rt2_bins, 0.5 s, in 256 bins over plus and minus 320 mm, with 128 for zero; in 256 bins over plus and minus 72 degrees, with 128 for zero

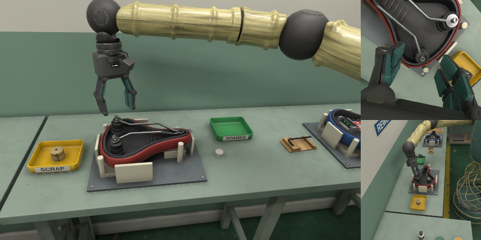R 705 360 149, -16 -1 -99, -25 97 3, 66. Camera 87 383 511, 78 -27 -56, -30 -95 5

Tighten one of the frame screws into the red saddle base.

0 129 134 129 133 110 184 105
